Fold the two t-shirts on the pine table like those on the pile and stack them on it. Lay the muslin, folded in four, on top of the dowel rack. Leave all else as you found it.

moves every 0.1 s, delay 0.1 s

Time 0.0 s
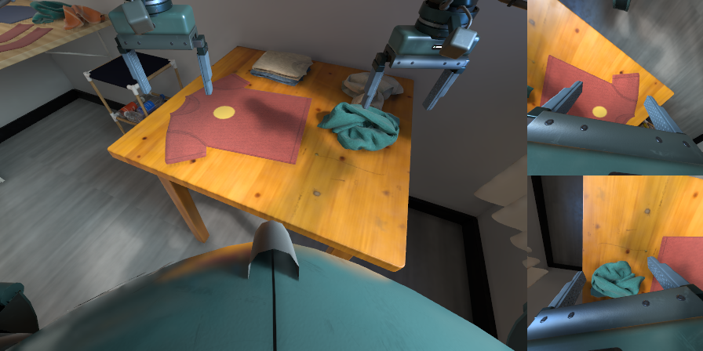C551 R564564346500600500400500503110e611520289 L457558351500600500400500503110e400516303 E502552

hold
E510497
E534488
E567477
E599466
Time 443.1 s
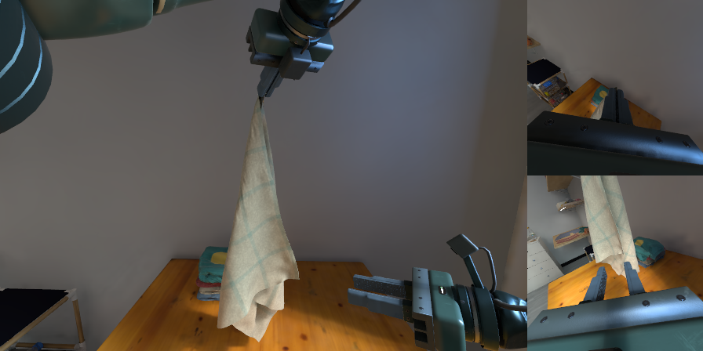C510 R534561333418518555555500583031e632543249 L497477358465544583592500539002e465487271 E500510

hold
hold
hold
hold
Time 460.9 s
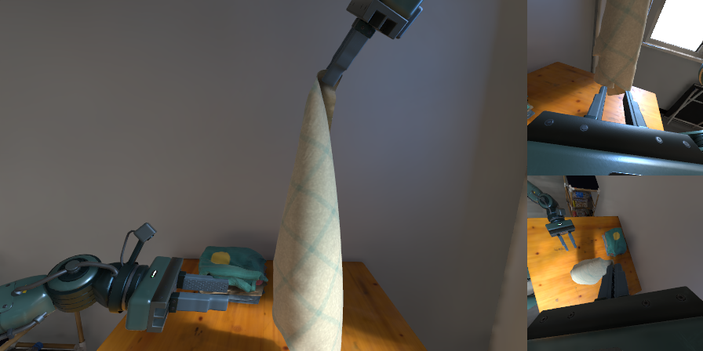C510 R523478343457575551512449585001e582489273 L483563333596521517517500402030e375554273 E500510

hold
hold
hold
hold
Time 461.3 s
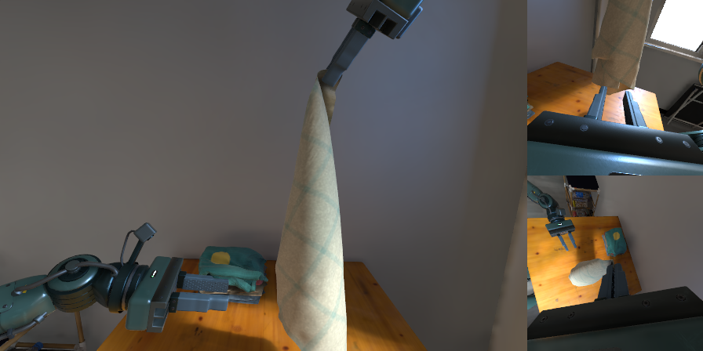C510 R523478343457575551512449585001e582489273 L483563333596521517517500402030e375554273 E500510

hold
hold
hold
hold
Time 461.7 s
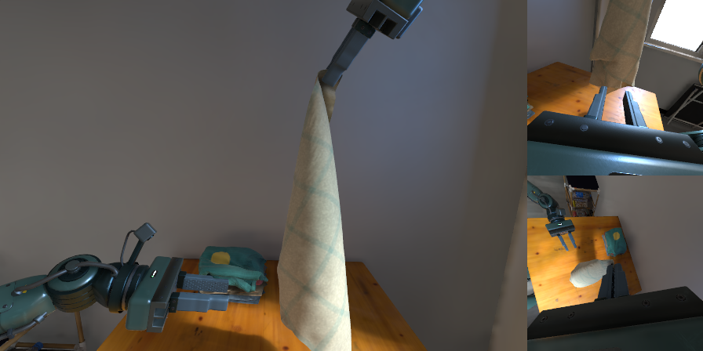C510 R523478343457575551512449585001e582489273 L483563333596521517517500402030e375554273 E500510

hold
hold
hold
hold
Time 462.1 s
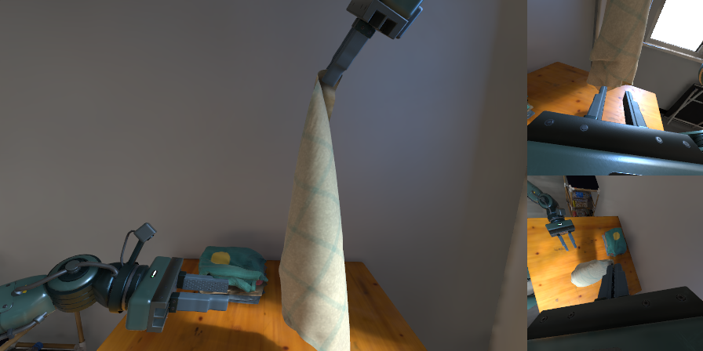C510 R523478343457575551512449585001e582489273 L483563333596521517517500402030e375554273 E500510

hold
hold
hold
hold
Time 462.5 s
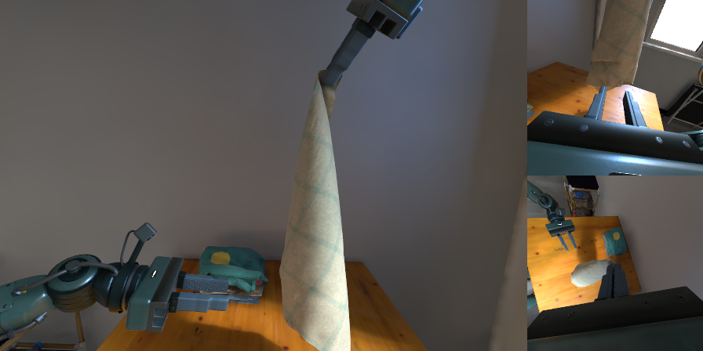C510 R523478343457575551512449585001e582489273 L483563333596521517517500402030e375554273 E500510

hold
hold
hold
hold
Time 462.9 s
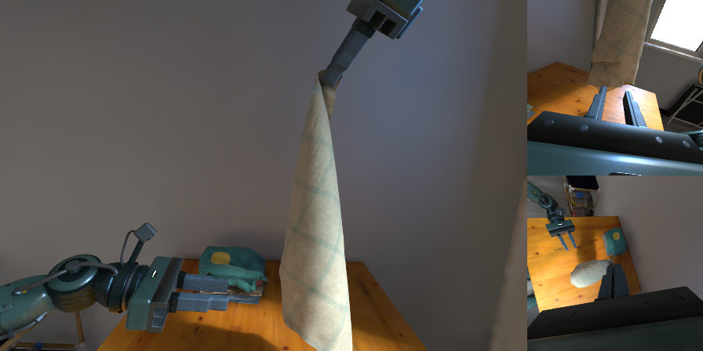C510 R523478343457575551512449585001e582489273 L483563333596521517517500402030e375554273 E500510

hold
hold
hold
hold
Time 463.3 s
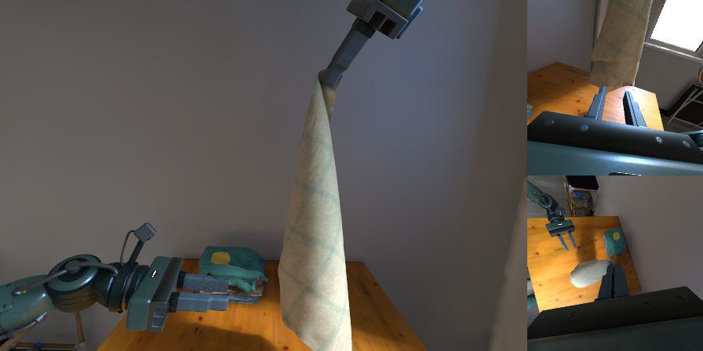C510 R523478343457575551512449585001e582489273 L483563333596521517517500402030e375554273 E500510

hold
hold
hold
hold
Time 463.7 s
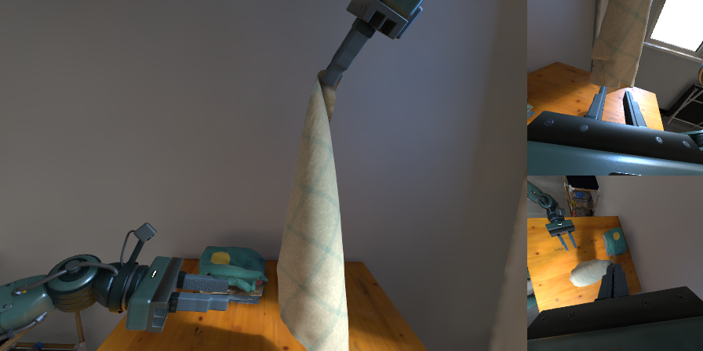C510 R523478343457575551512449585001e582489273 L483563333596521517517500402030e375554273 E500510

hold
hold
hold
hold
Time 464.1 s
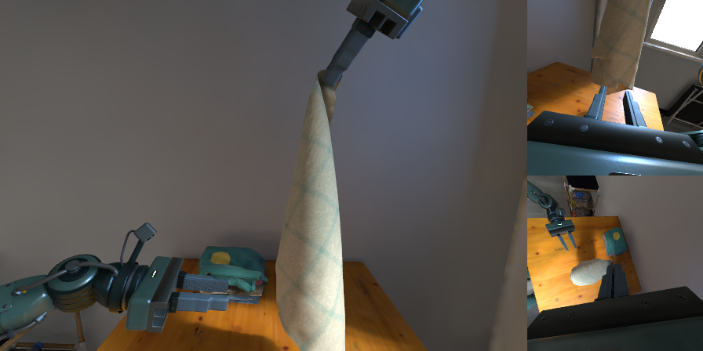C510 R523478343457575551512449585001e582489273 L483563333596521517517500402030e375554273 E500510

hold
hold
hold
hold
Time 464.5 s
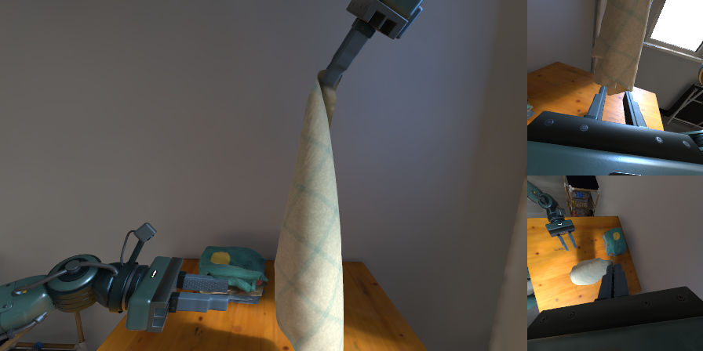C510 R523478343457575551512449585001e582489273 L483563333596521517517500402030e375554273 E500510

hold
hold
hold
hold
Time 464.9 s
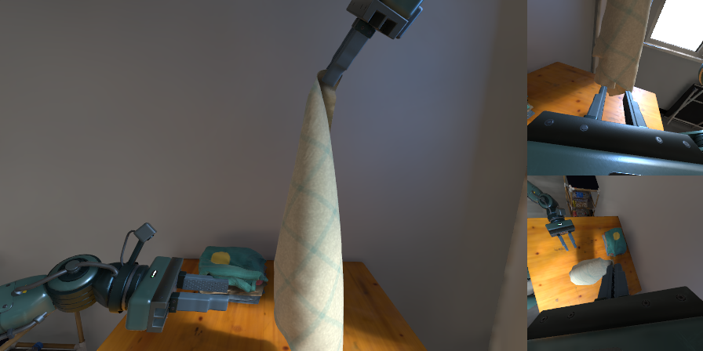C510 R523478343457575551512449585001e582489273 L483563333596521517517500402030e375554273 E500510

hold
hold
R500500499502495500500
R500500498504491499500
R500501498504490499500
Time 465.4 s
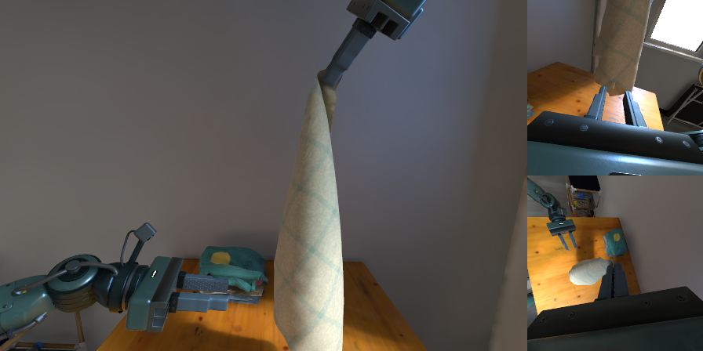C510 R523478342455574550508447585001e582489273 L483563333596521517517500402030e375554273 E500510

R499501497504490499500
R499500497504489499500
R499500497504489499500
R499501498503490498500
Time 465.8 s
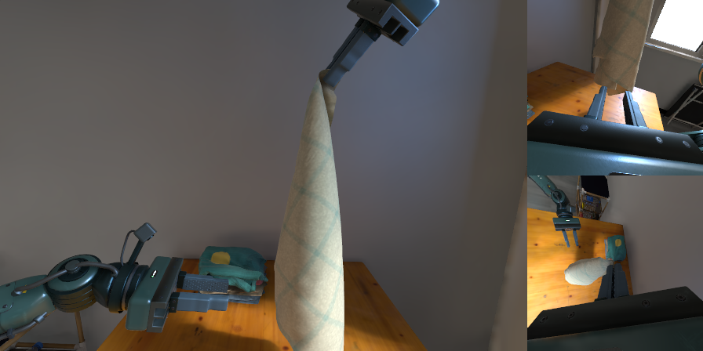C510 R523478341448572547494442581001e585491274 L483563333596521517517500402030e375554273 E500510

R499501498503490498500
R499500497504489499500
R500500497504489499500
R500501498504490499500
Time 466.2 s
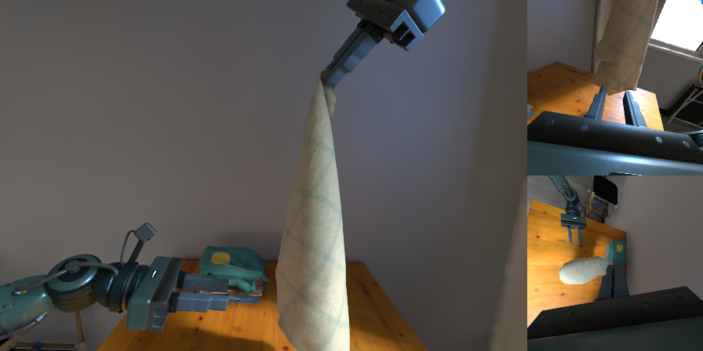C510 R522478340443570542480438576001e587493276 L483563333596521517517500402030e375554273 E500510

R499501498504490499500
R499500497504489499500
R499501498503490499500
R499501498503490499500
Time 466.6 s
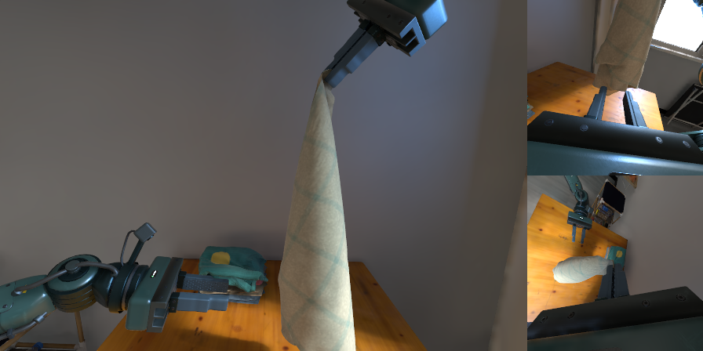C510 R522479339438569537468434568001e588495278 L483563333596521517517500402030e375554273 E500510

R499501497504490498500
R499501497504489498500
R499500497504489499500e499501502
R499501498504490499500
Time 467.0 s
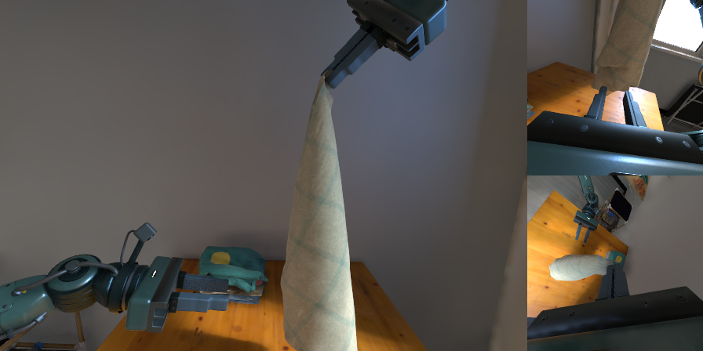C510 R521479338434569531456432559001e588497280 L483563333596521517517500402030e375554273 E500510

R500500498504490499500
R500500498504490499500
R499501498503490499500
R499501497503489498500
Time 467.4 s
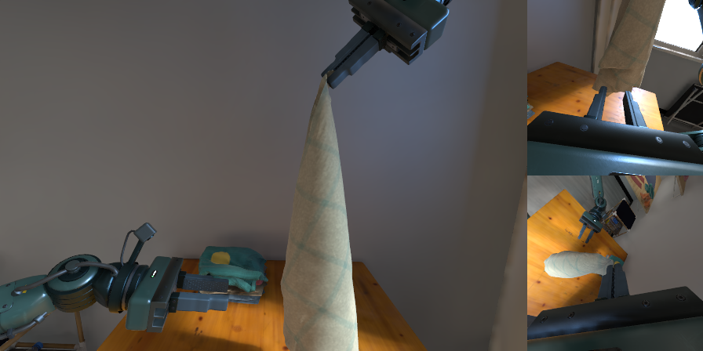C510 R521479337431568525447429547001e587497281 L483563333596521517517500402030e375554273 E500510

R499501497504489498500
R499501497504490499500
R499501498504490499500
R500501498504490499500
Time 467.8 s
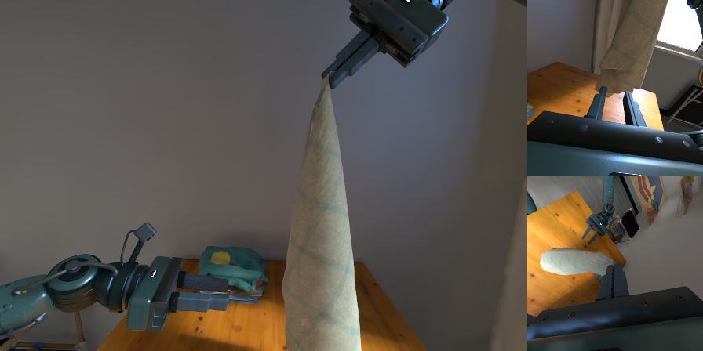C510 R521480336429568517439428535001e585498283 L483563333596521517517500402030e375554273 E500510

R499500497504489499500
R499500497504489498500
R499501498503490498500
R499501498503490499500
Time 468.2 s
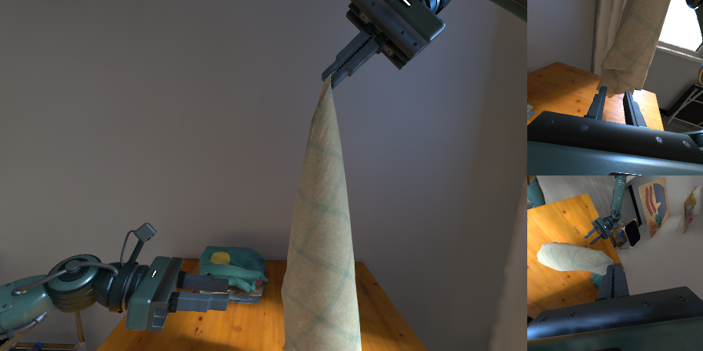C510 R520480335429569510433428520001e583499285 L483563333596521517517500402030e375554273 E500510

R499501497504490499500
hold
hold
R500500500500500500500
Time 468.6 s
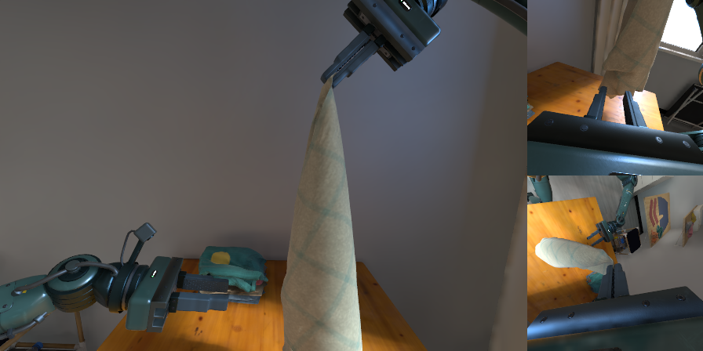C510 R520480334429570505431428510001e580499287 L483563333596521517517500402030e375554273 E500510

hold
hold
hold
hold
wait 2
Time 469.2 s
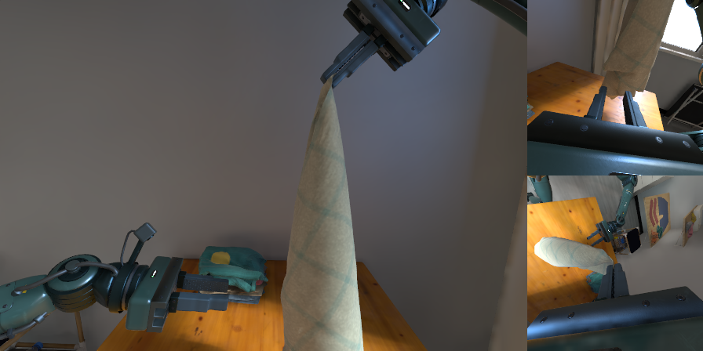C510 R520480334429570505431428510001e580499287 L483563333596521517517500402030e375554273 E500510

hold
hold
hold
hold
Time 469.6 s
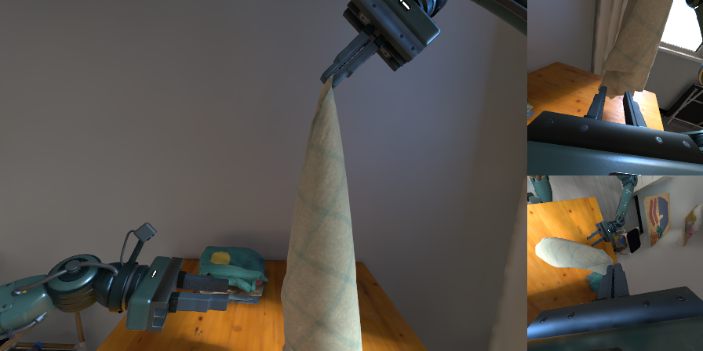C510 R520480334429570505431428510001e580499287 L483563333596521517517500402030e375554273 E500510

hold
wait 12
R502501496500497500500 L501501501500505500500
R503502491500495500500 L502502502500510500500
R503503489500494500500 L503502503500512500500
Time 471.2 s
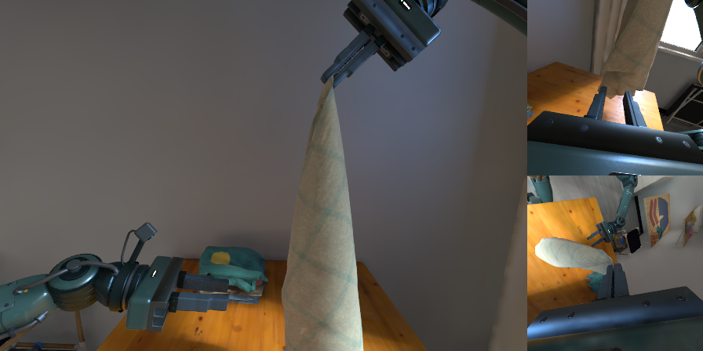C510 R520480333428570504431428509001e580499287 L483563334597521514515500401030e375555274 E500510

R503504489500494500500 L503502503500512500500
R503504489500494500500 L503503502500512501500
R503503489500494500500 L503503502500512501500
R503503488500494500500 L503502503500512500500e514501516
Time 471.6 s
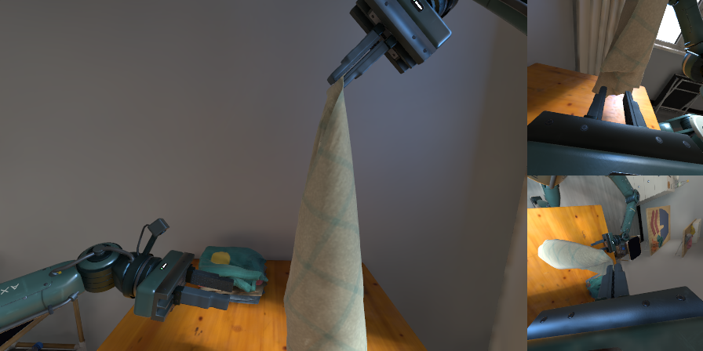C510 R522482329428570498430428503001e584501287 L484564335598521497497500400030e380557281 E500510

R502503489500495500500 L503502503500512500500
R503504490500495500500 L503503503500512500500
R503504489500494500500 L503503502500512501500
R502503489500494500500 L504503501500511501500
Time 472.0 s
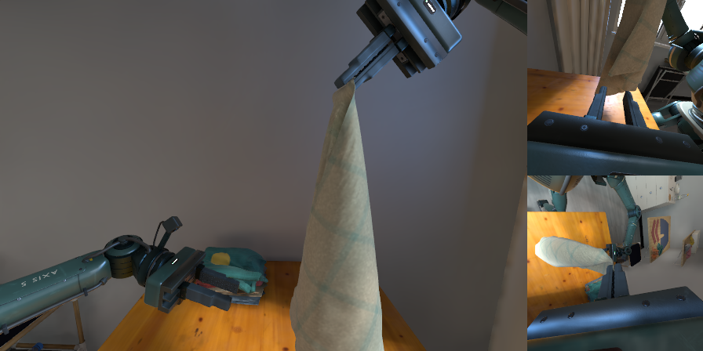C510 R523484324429570492430428497001e587503287 L486566336595522479479500402030e387558288 E500510

R502503489500494500500 L505503500501511500500
R502504490500495500500e504501497 L506503497501512500500
R502504491499495500500 L508503495500512500500
R502503490500495500500 L509503494500512501500e519499513
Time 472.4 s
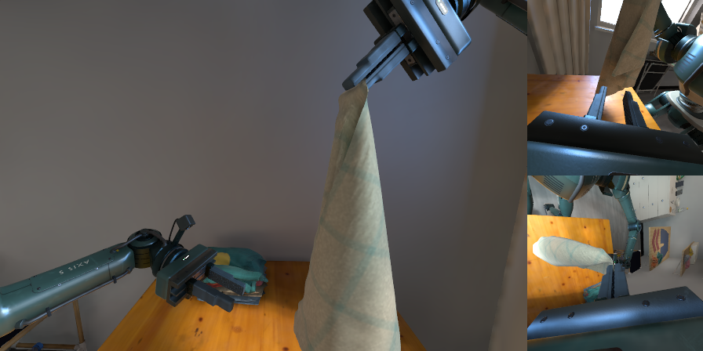C510 R524485319430570486431428491001e590504286 L488567336590522463462500408030e395559295 E500510

R502503490500494500500 L509504493500512501500e519498512
R502504491500494500500 L509504492500512500500e519499511
R502504491500495500500 L509504493500512500500
R502504491500495500500 L509504493501512500500
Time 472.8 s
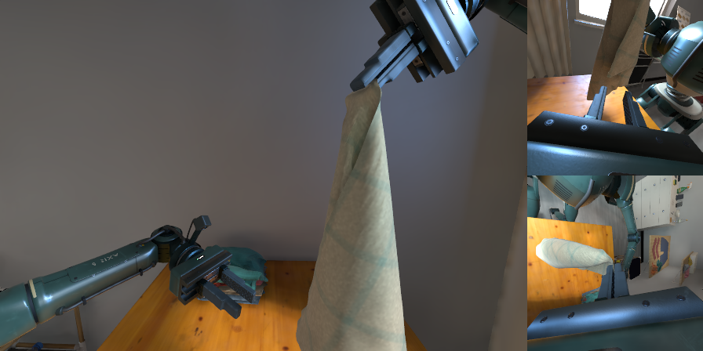C510 R524487315431570480432428486001e591505286 L492568332582523447446500416030e403559300 E500510

R502504491500495500500 L509504493501512500500
R501504491500495500500 L509503493500512500500
R501503490500494500500 L509503493500512501500
R502503490500494500500 L509504492500511501500
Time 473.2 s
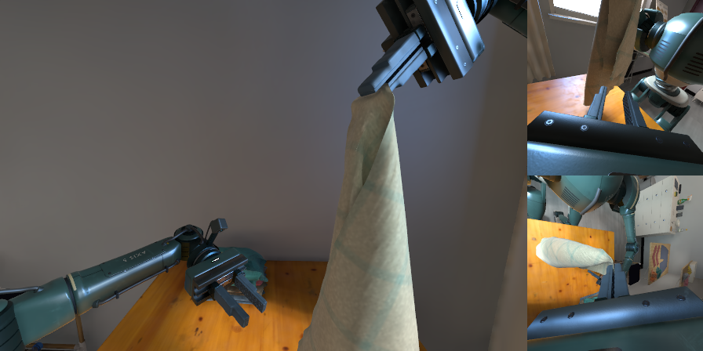C510 R525489311433570475433428481001e593507286 L496570329571523433431500427030e413559305 E500510

R502504492500495500500 L509504493500511500500
R501503495 L506503496500507500500
hold
hold
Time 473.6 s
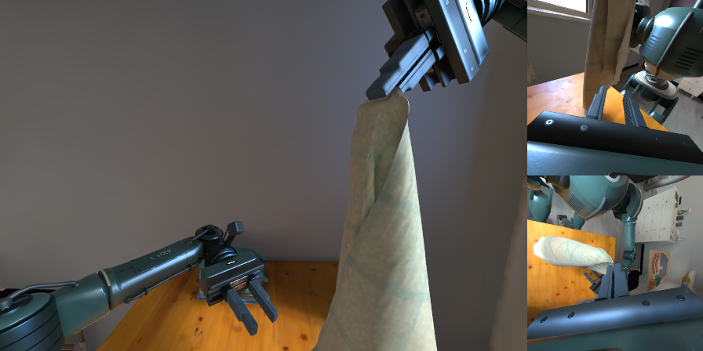C510 R526490308434569470435428476001e594508287 L499571327560524424421500438030e422559308 E500510

hold
hold
E500514
E500541
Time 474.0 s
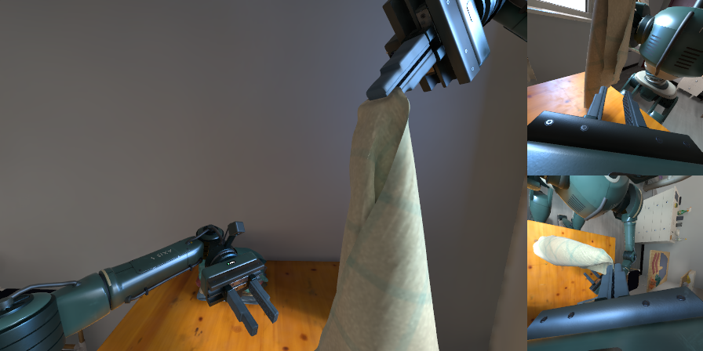C510 R526490308434569470435428476001e594509287 L499571327560524424421500438030e422559308 E500510

E500572
E500590
E500586
E500561
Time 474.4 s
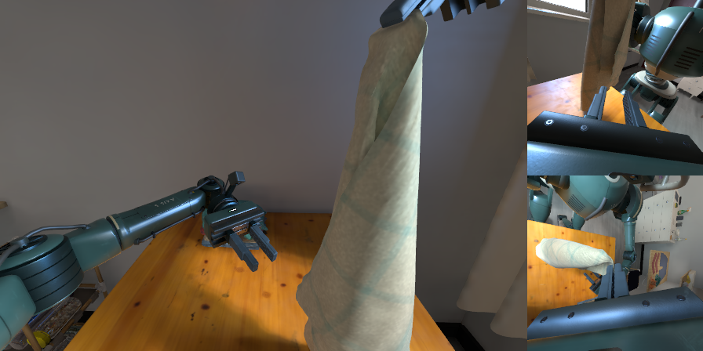C524 R526485308434569471435428477001e594503287 L500566327560524424421500438030e422554308 E500524

hold
hold
hold
hold
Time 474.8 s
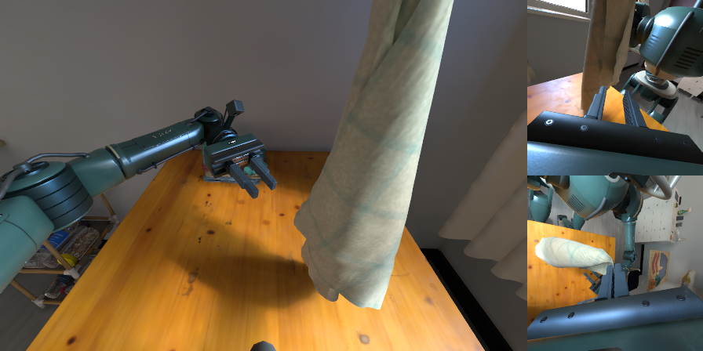C535 R526481309434569471434428477001e594499289 L500562329560524424421500438030e422550310 E500536

hold
hold
hold
hold
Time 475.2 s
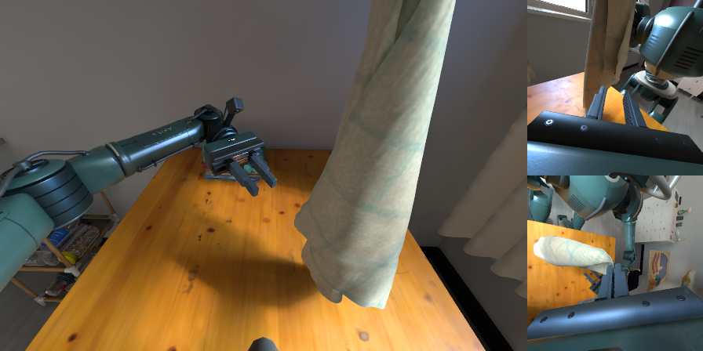C536 R526481310434569471434428477001e594499289 L500562329560524424421500438030e422550310 E500536

hold
hold
hold
hold
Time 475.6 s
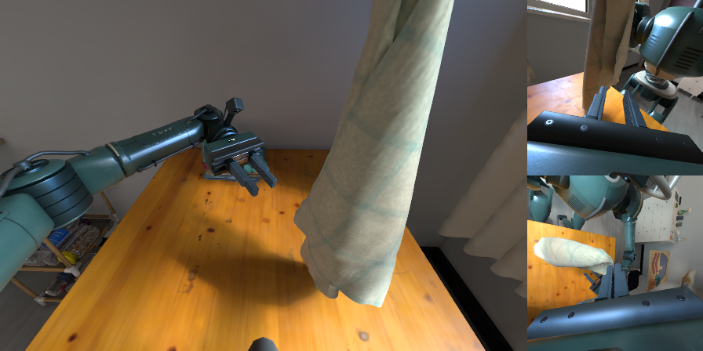C536 R526481310434569471434428477001e594499289 L500562329560524424421500438030e422550310 E500536

hold
hold
hold
hold
hold
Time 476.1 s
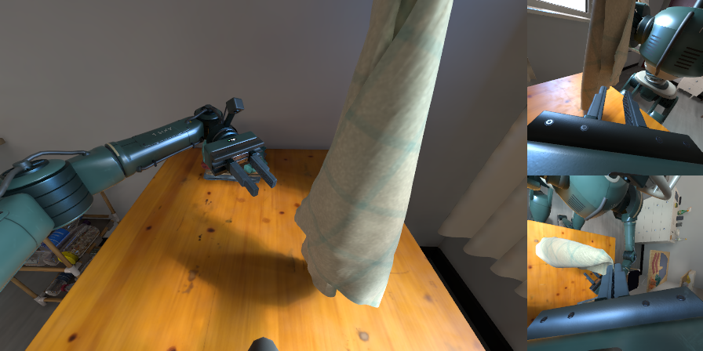C536 R526481310434569471434428477001e595499289 L500562329560524424421500438030e422550310 E500536

hold
hold
hold
hold
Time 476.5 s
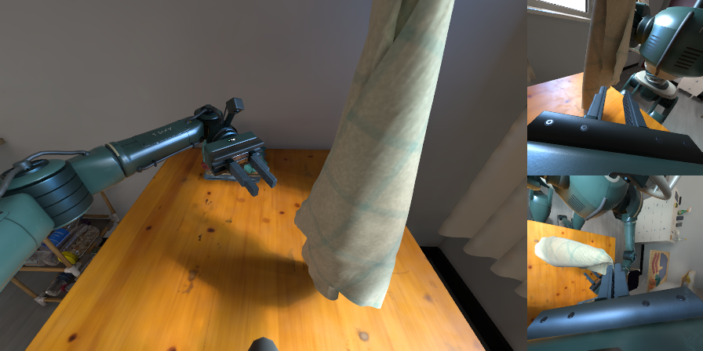C536 R526481310434569471434428477001e595499289 L500562329560524424421500438030e422550310 E500536

hold
hold
hold
hold
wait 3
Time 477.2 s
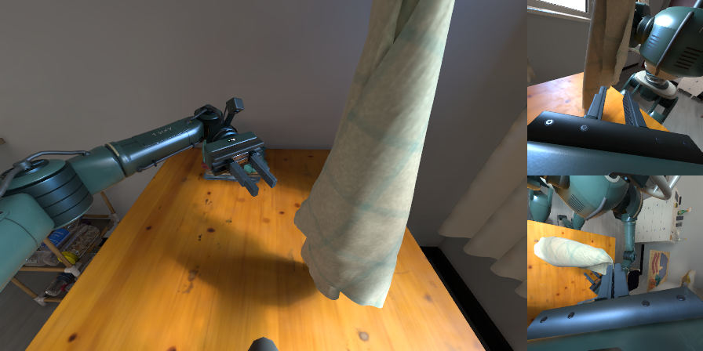C536 R526481310434569471434428477001e595499289 L500562329560524423421500438030e422550310 E500536

hold
hold
hold
L506502493500503500497
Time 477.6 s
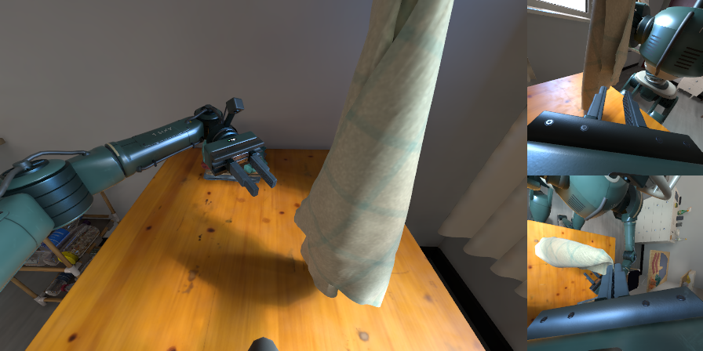C536 R526481310434569471434428477001e595499289 L500562329560524424421500438030e422550310 E500536

L512503487499505499500
L516504485499506499500
L515504485499506499500
L514504485499505499500
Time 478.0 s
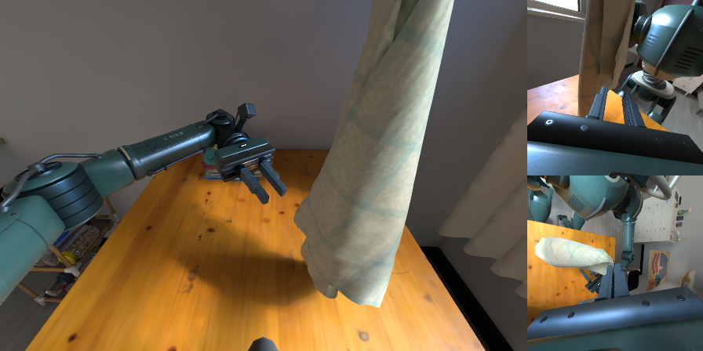C536 R526481310434569471434428477001e594499289 L505563324554523419417500444027e425551311 E500536

L513504485499504499500
L511504486
L509503487499501500500e499499500
L507503488e498499500
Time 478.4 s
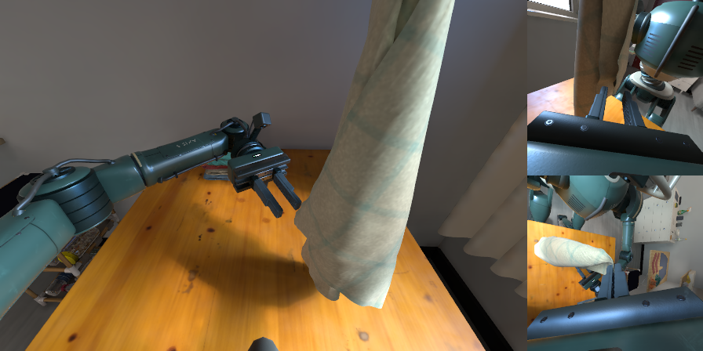C536 R526481310434569471434428477001e594499289 L510565317551521416414500448027e428553311 E500536

L507503488
L508503488
L507502489
L504502493
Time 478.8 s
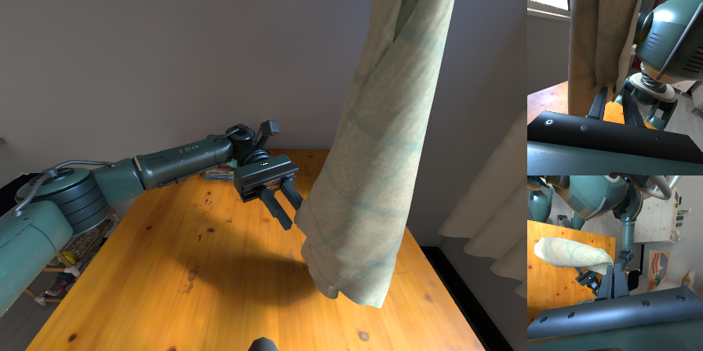C536 R526481310434569471434428477001e595499289 L514566312550520416414500449027e427554311 E500536

L501501497
hold
hold
hold
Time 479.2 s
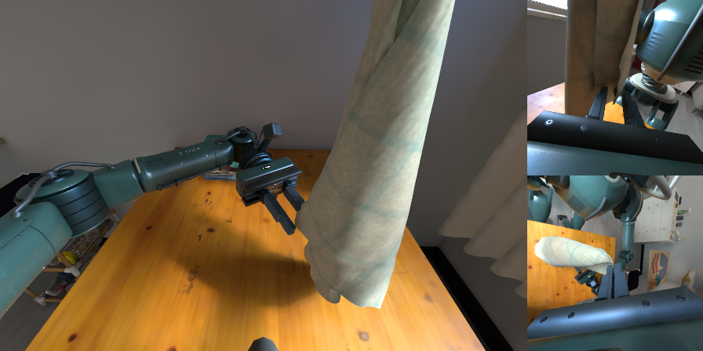C536 R526481310434569471434428477001e594499289 L514567311550520416414500449027e427554311 E500536

hold
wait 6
L501502499
L502503497
hold
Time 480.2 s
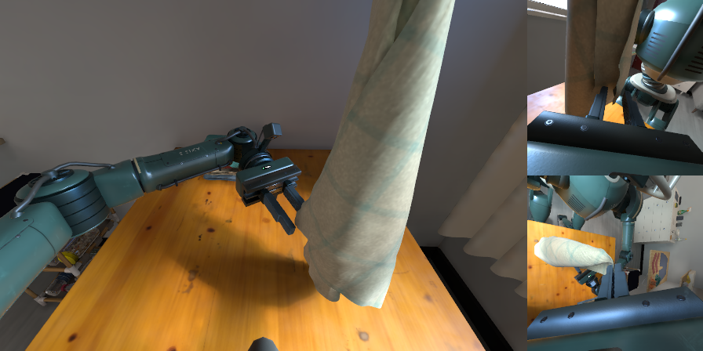C536 R526481310434569471434428477001e594499289 L514567311550520416414500449027e427554310 E500536

hold
hold
L500501500500500500494
hold
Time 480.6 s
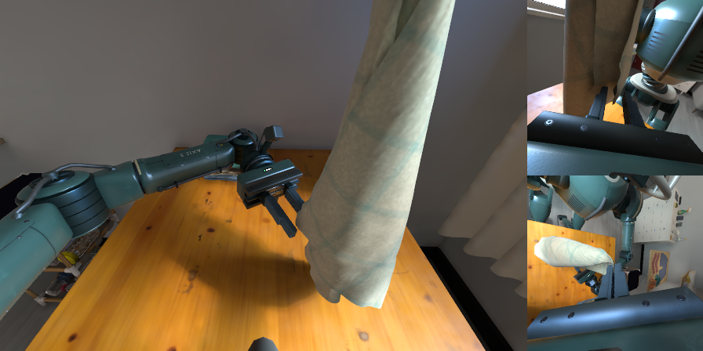C536 R526481310434569471434428477001e594499289 L515567310550520416414500449027e427555310 E500536

L500500500500500500494
L500500500500500500494
L500500500500500500494
L500500500500500500495
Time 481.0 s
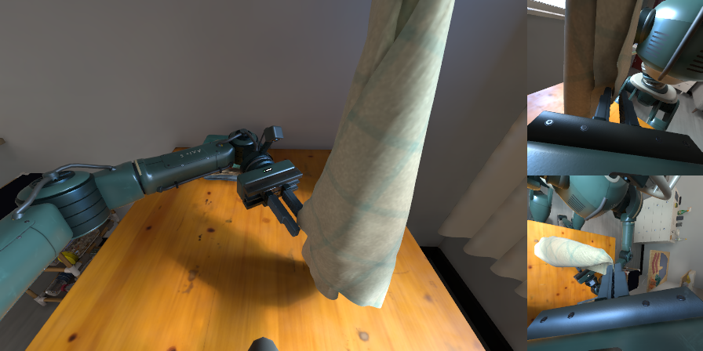C536 R526481310434569471434428477001e594499289 L515568310550520416414500449013e427555310 E500536

L500500500500500500496
L500500500500500500497
L500500500500500500497
hold
